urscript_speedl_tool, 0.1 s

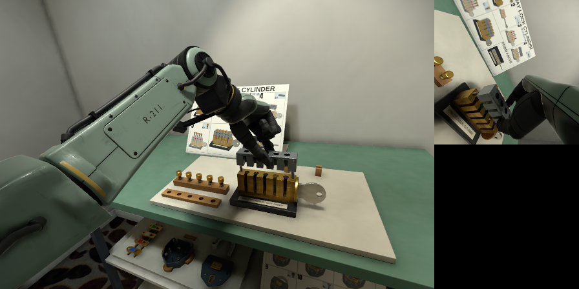R 103 208 441, 50 86 -15, 40 -7 91, 14, tips 20 32 149, 21 77 150, 8 54 76, -13 51 67. Camera 358, -4 36 93, 100 10 0

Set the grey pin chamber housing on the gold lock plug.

speedl(in_tool([0.009, -0.002, 0.007, 0.00, 0.00, 0.00]), a=5)
rq_move(255)
set_thumb([0.000, 0.000, 0.000])
set_index([0.000, 0.000, 0.000])
set_middle([0.000, 0.000, 0.000])
set_ring([0.000, 0.000, 0.000])
